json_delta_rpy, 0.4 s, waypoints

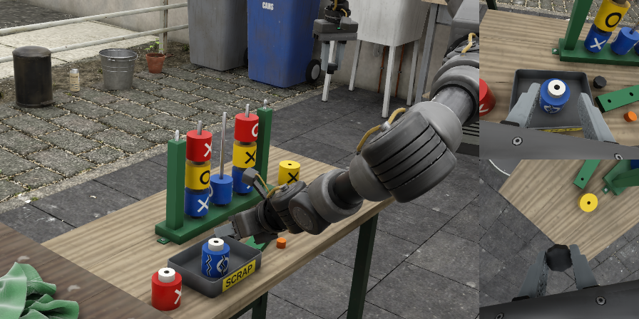R 445 -232 328, 0 0 -100, 75 66 0, 29. L 469 397 128, 72 -39 -57, -48 -88 0, 52. Base. Camera 56 1536 783, 31 -87 -38, -93 -36 6

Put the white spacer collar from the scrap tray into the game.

{"right": {"position": {"x": 0.1, "y": -0.4, "z": -0.1}, "grip": 0.17}, "left": {"position": {"x": 39.1, "y": -21.0, "z": -47.8}}, "base": {"forward": -0.1, "left": 0.0, "turn_left": 0.0}}
